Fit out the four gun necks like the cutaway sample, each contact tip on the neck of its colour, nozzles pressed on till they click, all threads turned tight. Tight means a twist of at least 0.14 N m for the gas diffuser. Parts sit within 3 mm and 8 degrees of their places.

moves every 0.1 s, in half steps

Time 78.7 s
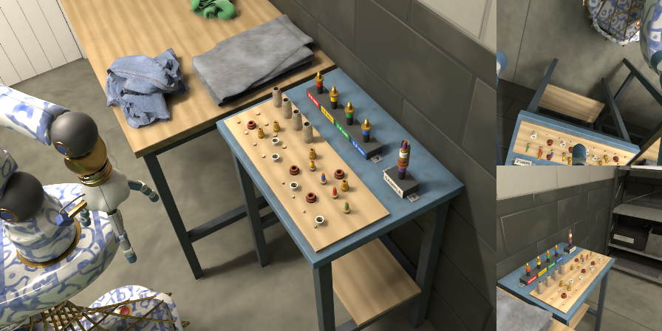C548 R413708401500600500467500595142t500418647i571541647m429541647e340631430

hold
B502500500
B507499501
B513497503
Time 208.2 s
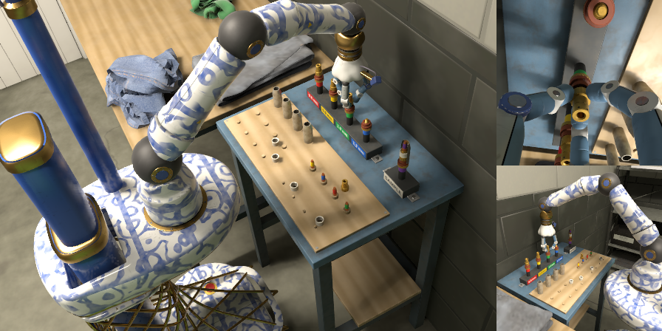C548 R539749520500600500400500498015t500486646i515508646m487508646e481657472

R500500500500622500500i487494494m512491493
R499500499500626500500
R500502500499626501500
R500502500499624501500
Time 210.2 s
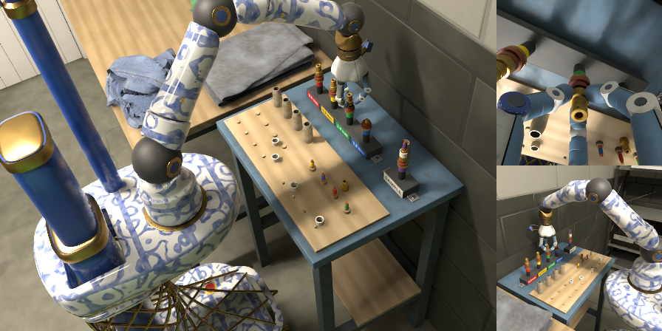C548 R538749520500600500524500403015t500485646i513508646m486507646e465659498

R501500501499624499500
R500500500501624499500
R501500499501624499500
R501500499500624500500
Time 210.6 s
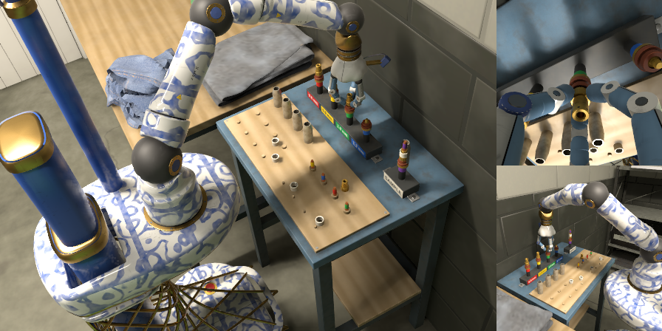C548 R538749520500600501440500420015t500486646i514508646m487508646e462662503

R500500500500626500500
R500500500499618499500e487524529
R500500500499576499500
hold
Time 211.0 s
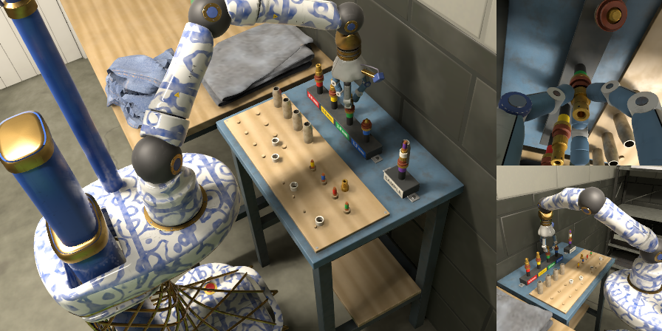C548 R538749520500600500403500475015t500486646i515508646m488508646e460667508

Ri487494494m512491493
R499500499500500500500
hold
hold
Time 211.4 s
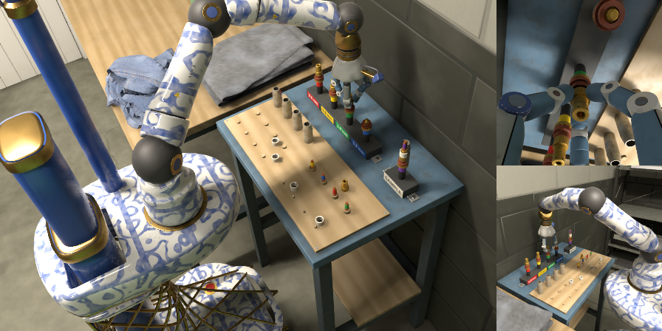C548 R538749520500600500403500476015t500486646i514508646m487508646e460667508

Rt500508497i490496496m509493495
R500500500500492500500t500503499i497498499m503498499
R500500500500460500500t500499500i501500500m500501500
R500500500500422500500i501501500m499501500
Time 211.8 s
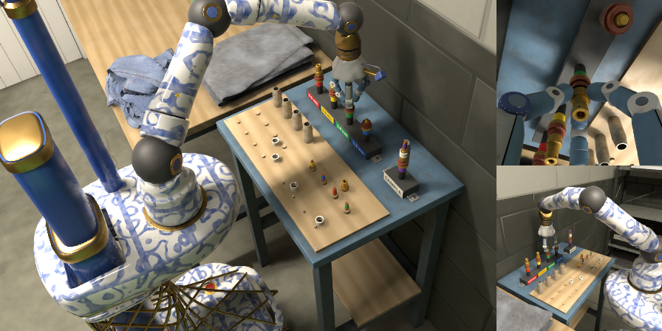C548 R538749520500600500409500458017t500484647i515509646m486508647e460666508

R500502500499394501500t500498499i502501499m499501499
R501500499499382501500m499501499
R501500499500376500500
R500498500501376501500t500499500e511484477
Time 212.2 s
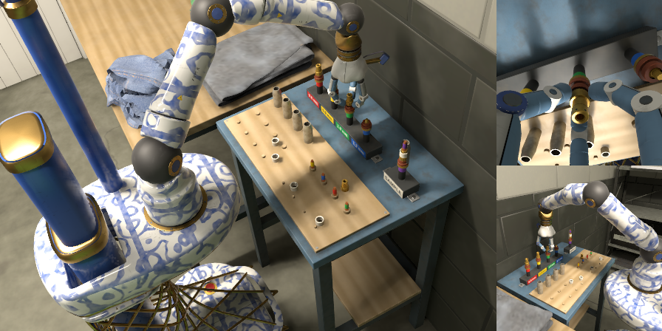C548 R538749520500600500472500404021t500483646i517510645m484509646e463662502

R500498500501376501500i499499500
R500500500500376500500
R501500499500374500500
R500500500500376500500
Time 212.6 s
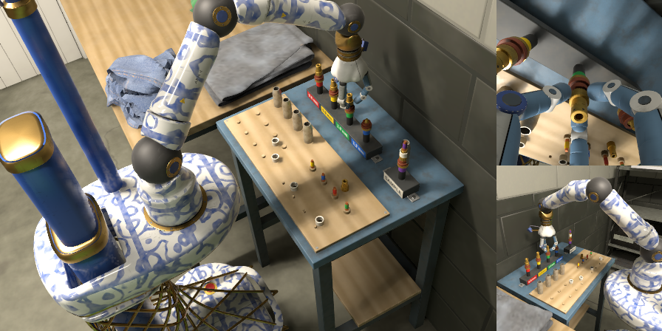C548 R538749520500600500557500418020t500482646i516509645m484509646e465659497

R500500500500376500500
R499500499500376500500
R500500500499376501500
R500500500499374501500
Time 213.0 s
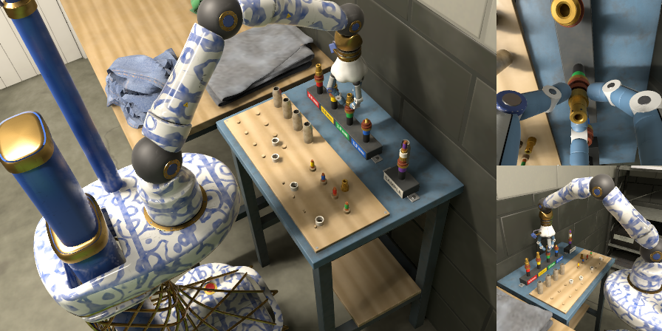C548 R538749520500600500600500494020t500482646i516509645m484509646e468657492

R500500500500374503500t500499500
R500500500501376501500
R501500499501376501500i501501501m499500501e512496478
R500500500500376500500
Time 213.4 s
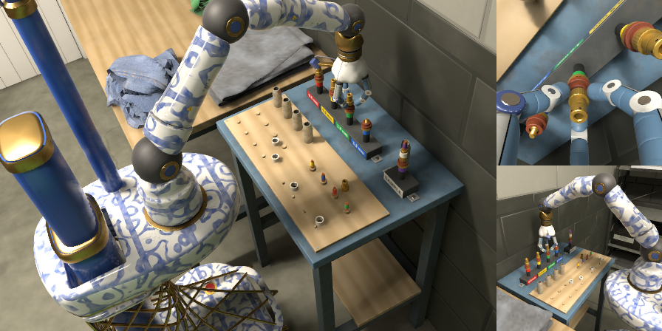C548 R538750519500600500567500574022t500481646i516509646m484509646e472656486

R500500500500374500500
R500500500500376500500
R500498500501376501500t500499501
R500498500501376501500
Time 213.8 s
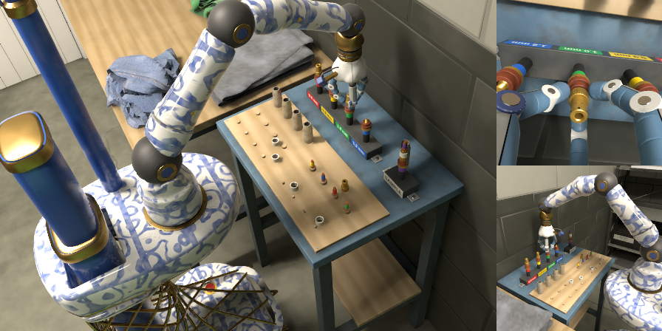C548 R538749520500600500495500600023t500481646i517510646m483509647e475655481

R500500500500374500500
R500500500500374500500
R500500500500376500500
R500500500503376500500
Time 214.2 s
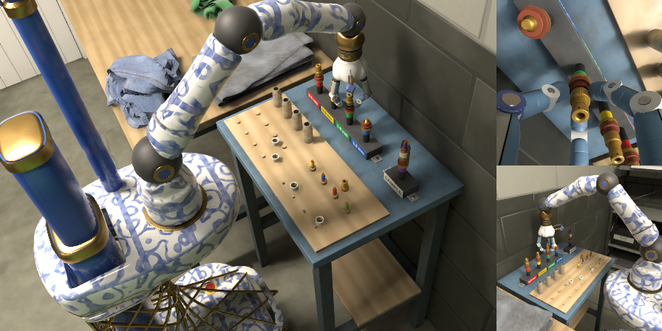C548 R539749520500600500419500558023t500480647i517510646m483509647e478656476

R499500499503374500500
R499500499501374499500
R500500500500376500500e512506481
R500500500500384500500
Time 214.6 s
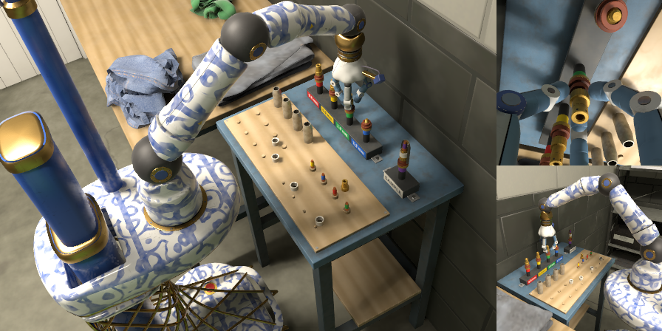C548 R538749520500600500407500462023t500480647i517510646m483509647e482657471

R500500500500426500500m500501500
R500500500501470499500
hold
hold
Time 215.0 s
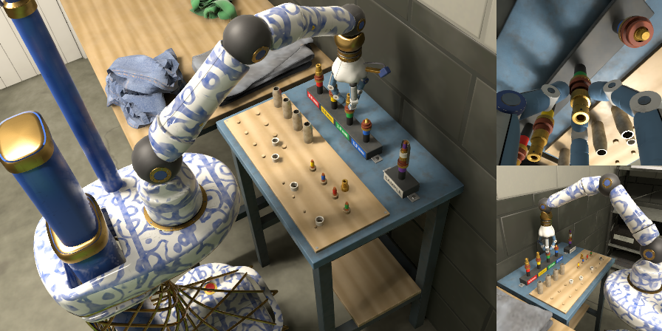C548 R538750520501600500418500442023t500480647i517510646m483510647e483658469

Rt500504500i498499500m502498500
Rt500506500i496498500m504497500
Rt500506500m504497500
Rt500506500i501500500m505497500
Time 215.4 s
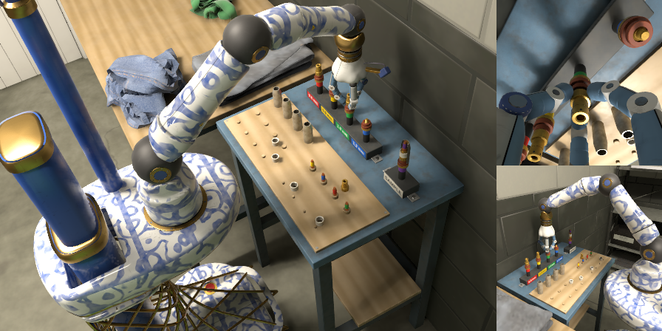C548 R539749520501600500418501442018t500485648i516509647m485508648e483657469

Rt500503498i496498498m504498498
Rt500507496i491495495m509495495
R500500497499508501500t500508495i488493494m510494493
R499498499499542501500i489494495m510495494
R499498499500582500500
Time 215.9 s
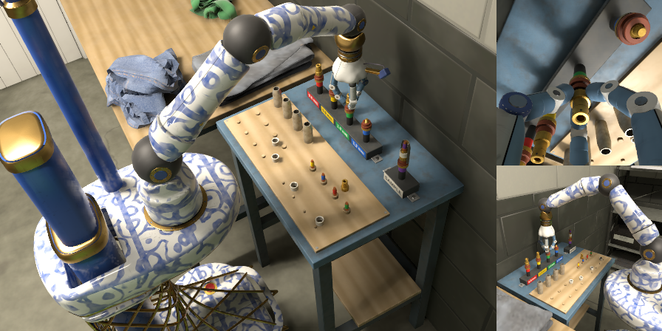C548 R539750520500600500412500452015t500485647i515508646m486508646e482658470

R499496499500608500500t500509496i489495495m511495495
R499498499500620500500i487494494m512494494
R499498499499624501500t500511495i486494493m513493493
R499498499499624501500
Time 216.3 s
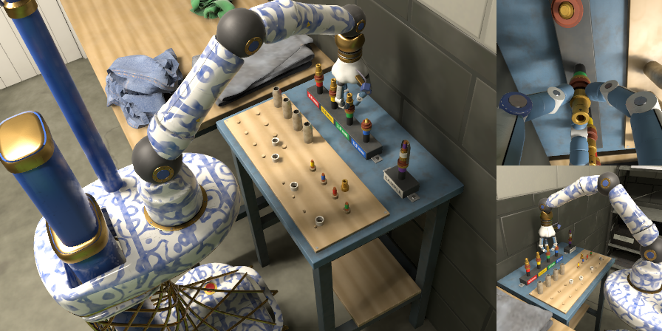C548 R538750519500600500405500532015t500485647i514507646m486508646e479656474

R499498499499626501500
R497496500499626499500
R497498500499624499500
R499498501500624500500
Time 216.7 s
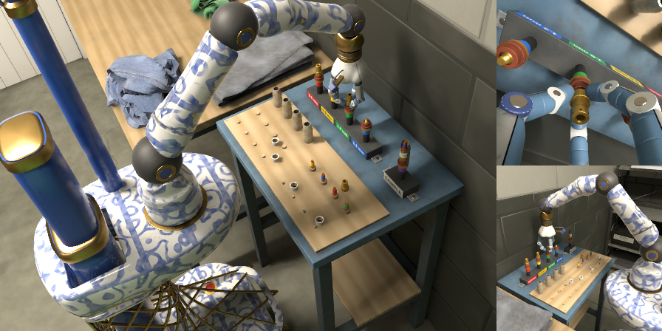C548 R538750519500600500456500590015t500486647i514508646m486507646e476655479

R499498501500626500500
R499498501500626500500
R499498501500624500500
R500498500500624500500
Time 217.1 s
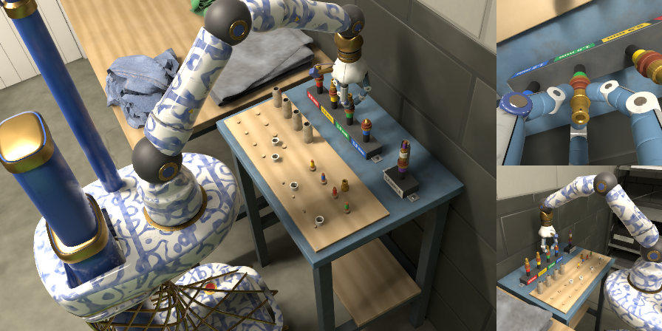C548 R538750519500600500553500585015t500485647i514508646m486507646e473655484

R500498500500624500500
R500498500500624500500
R500498500500626500500
R501498501500626500500
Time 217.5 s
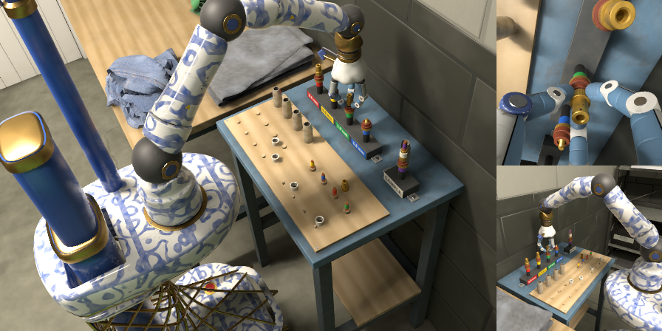C548 R538750519500600500599500512015t500485647i514508646m486507646e470656489

R500498500499626499500m514494493
R501498499499624499500
R501498499500624500500
R501496499500626500500
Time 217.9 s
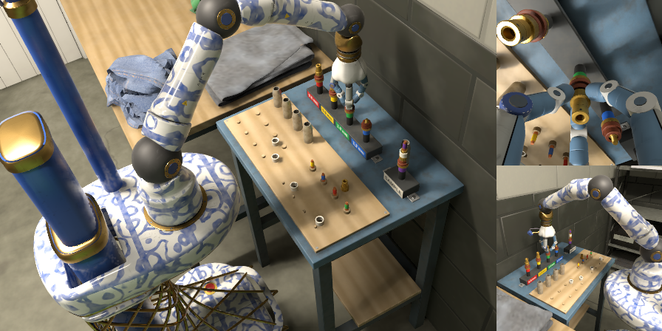C548 R538750520500600500571500430015t500485647i514507646m486507646e467658494

R501498499499626499500
R501498499499624499500
R500496497500624497500e481516532
R500496497500626497500
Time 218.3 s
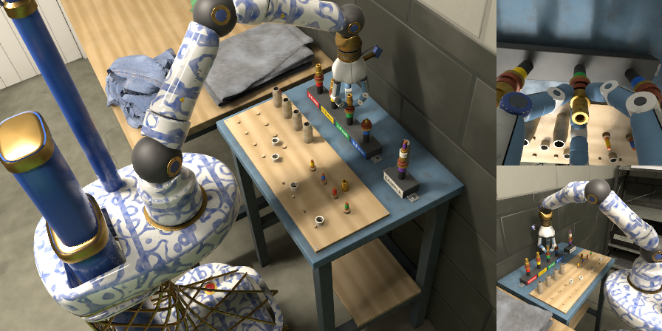C548 R538750520500600500489500401015t500485647i514507646m486508646e464661500

R500496497500624500500i486495493
R500498497500624500500
R500498497500626500500
R497496497499618499500
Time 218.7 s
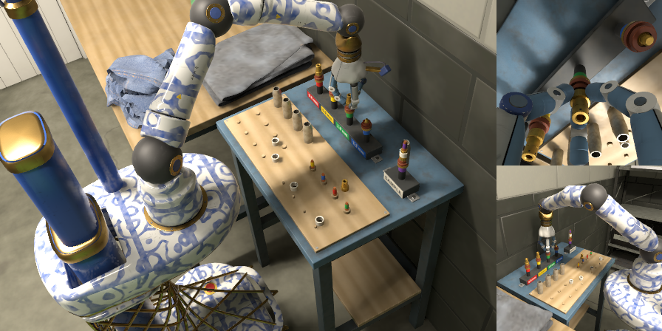C548 R538750520500600500416500446015t500485647i514508646m486508647e462665506

R497496497500576500500
hold
R499496499500504500500
hold
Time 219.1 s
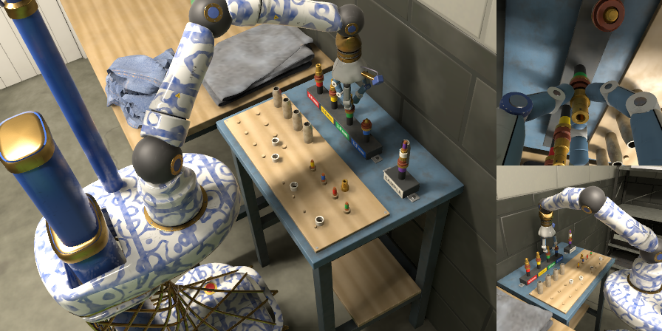C548 R538750519500600501403500478015t500485647i514508646m486508647e461666508

hold
Rt500508496i489496495m511496495
R497496497500492500500t500503499i496499499m504498499
R497496497499454501500t500499500i501500500m499500500
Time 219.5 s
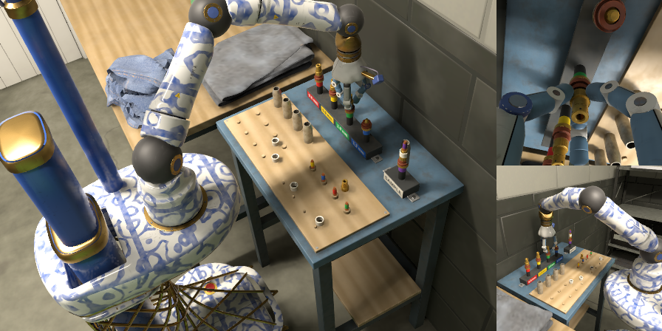C548 R538750519500600500404500473017t500484647i514508647m485508647e460666507

R499498499499414501500t500499500i501501500m499501500
R499498499500386500500t500499499i502501499m499501499
R499500499500378500500t500498500i503501500m498502500
R500500500500376500500e512484478
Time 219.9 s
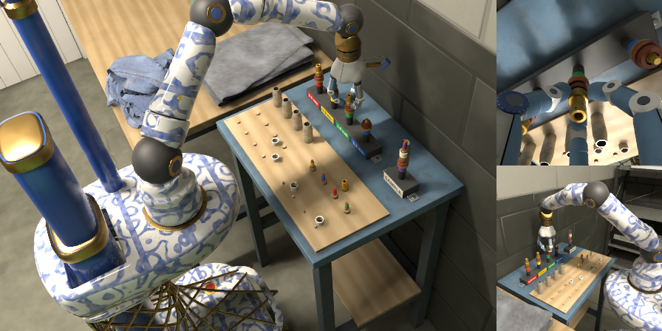C548 R538750519500600500453500412021t500482647i517509646m484509647e462662503

R500500500499376501500t500498499i501500500
R500500500499374501500t500499499
R500500500501374501500
R500498500501376501500i500501500
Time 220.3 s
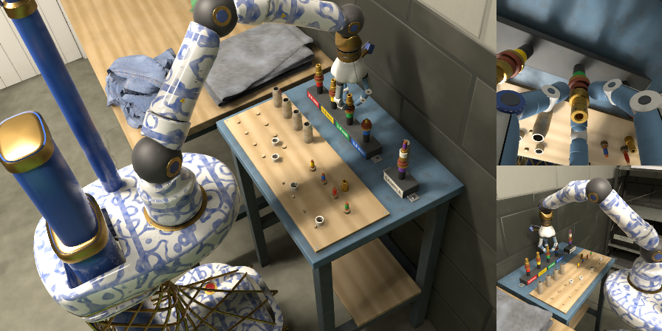C548 R538750519500600500540500408023t500481646i517509646m483510647e465659498

R500498500500376500500
R500498500500376500500
R500500500501376501500
R500500500501376501500
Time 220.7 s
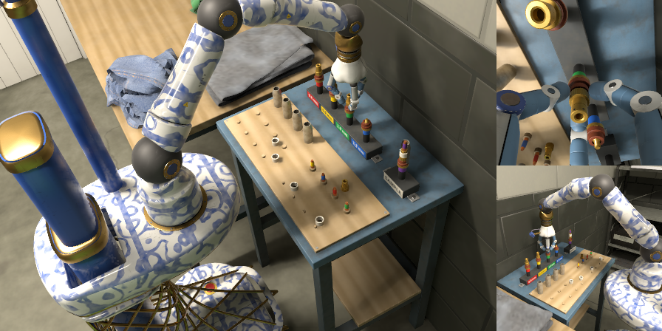C548 R538750519500600500596500474023t500481646i517510646m483510647e468657492

R500500500500376500500
R500500500500374500500
R500500500500374500500e514498480
R500500500500374500500
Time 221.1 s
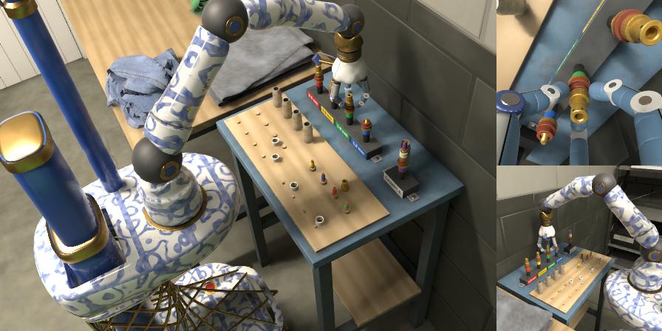C548 R538750519500600500580500559023t500481646i517510646m483510647e471656486

R500500500500376500500
R501498499500376500500
R500498500500376500500
R499500501500376500500
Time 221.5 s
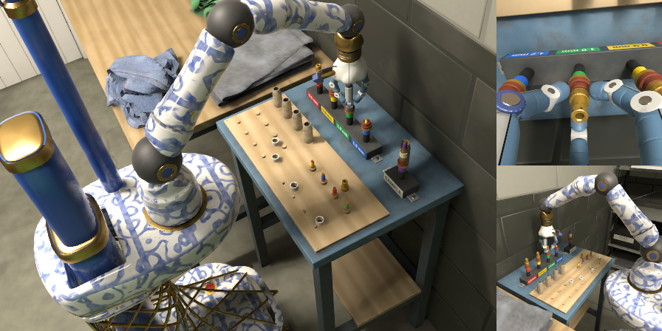C548 R538750519501600500504500600023t500481646i517510646m483510647e474655481

R500500500499376501500
R500500500499374501500
R500500500501374501500
R500500500503376500500
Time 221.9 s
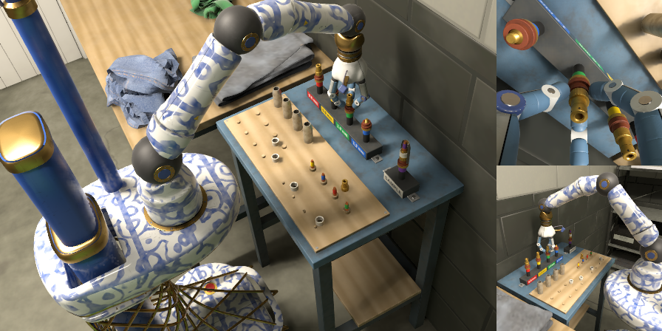C548 R538750519500600500424500565023t500481646i517510646m483510647e478656476

R501500499503376500500
R500500500500376500500e512504481
R499498499500376500500
R499498501501374499500
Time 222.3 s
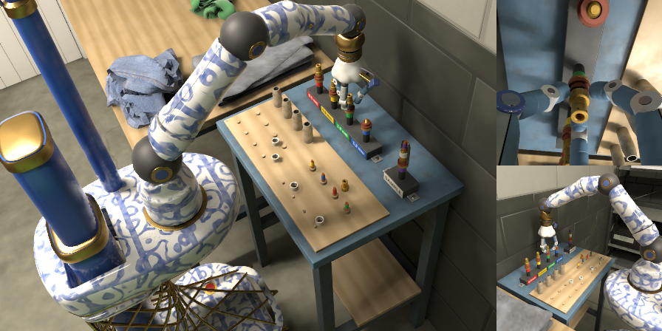C548 R538750519500600500402500482023t500481646i517510646m483510647e481657472

R500500500503382500500
R500500500500424500500
R500500500500470500500
hold
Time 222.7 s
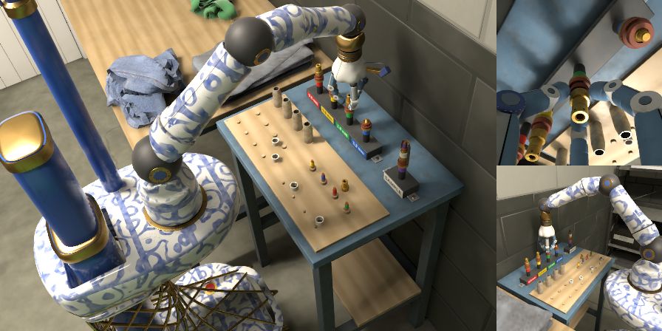C548 R538750520500600500420500440023t500481646i517510646m483510647e484658468

hold
Rt500502500i498499500m503498499
Rt500504500i496498500m505497499
hold
Rt500504500i496498500m504498500
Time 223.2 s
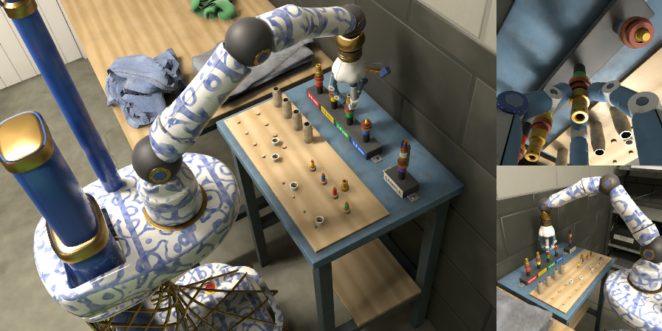C548 R538750520500600500420500441018t500483647i515509647m486508647e484658468

Rt500501499i497498498m503499498
Rt500505497i492495495m508496495
Rt500509495i488492492m513493492
Rt500510495i487492493m513493493
R500498500500508500500
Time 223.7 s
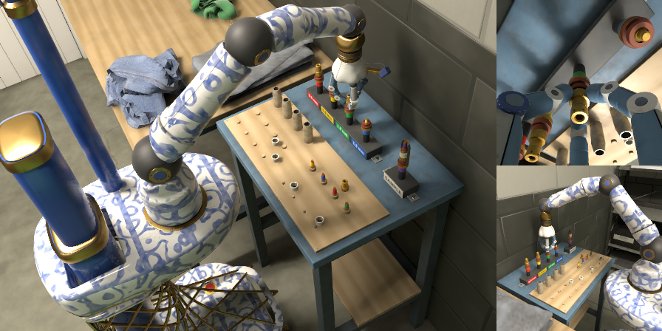C548 R538750519500600500420500441015t500484646i514508646m487507646e484658468

R500498500500544500500
R499498499500582500500
R499498499500610500500t500509496
R500498500500620500500
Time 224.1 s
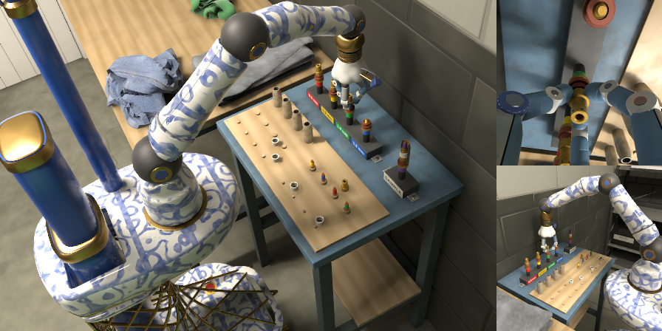C548 R538750520500600500400500498015t500484646i514507646m488508646e482657471

R501498499499624501500
R500500497499624501500i487495494m511492494
R499500499497624500500
R499498499497626500500
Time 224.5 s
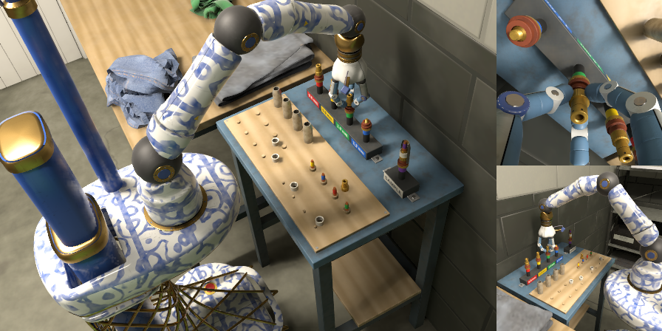C548 R538750519500600500436500577015t500485646i513507646m487508646e478656476

R500498500500626500500m512491493
R500500500500624500500
R499500499500624500500
R500500500499624501500
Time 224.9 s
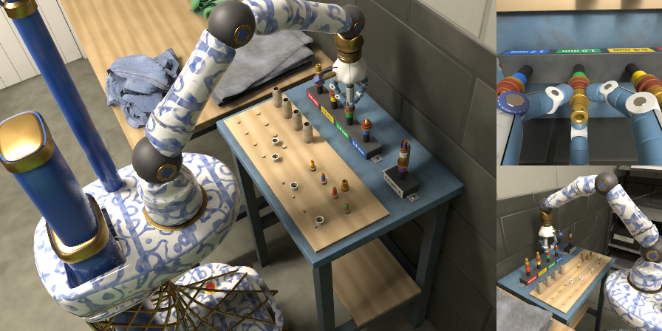C548 R538750519500600501520499598015t500485646i514507646m487508646e475655481

R500500500499626501500
R500500500500624500500
R499498499499624499500i487495493
R499498499499626499500
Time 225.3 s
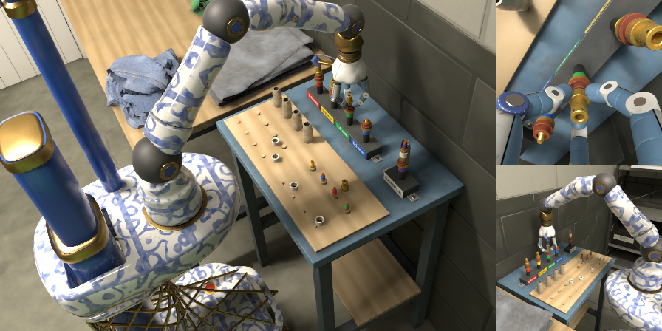C548 R538750519500600500583500555015t500485646i514508646m487508646e472656486

R500500500500626500500
R500500500500626500500
R500500500500624500500
R500500500500624500500
